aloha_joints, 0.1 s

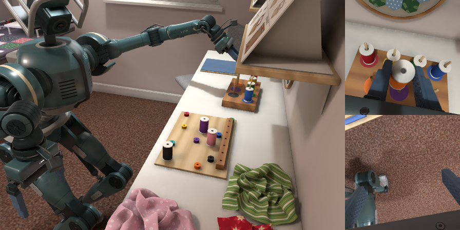R joints -1 92 18 116 -81 105 -153, 336 -423 59, 0 0 -100, 0 -100 0, 110. L joints 98 64 -78 81 -106 62 20, 635 441 167, 77 2 -64, 3 -100 0, 31. Torso joints 218. Base. Camera 793 -769 571, -31 81 -50, 93 37 3
[1.715, 1.124, -1.364, 1.412, -1.843, 1.083, 0.348, 0.28, -0.019, 1.603, 0.318, 2.022, -1.408, 1.824, -2.662, 1.00, 0.218, 0.000, 0.000, 0.000]

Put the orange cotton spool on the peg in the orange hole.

[1.708, 1.145, -1.349, 1.356, -1.803, 1.072, 0.262, 0.23, -0.019, 1.602, 0.318, 2.021, -1.409, 1.824, -2.663, 1.00, 0.218, 0.000, 0.000, 0.000]
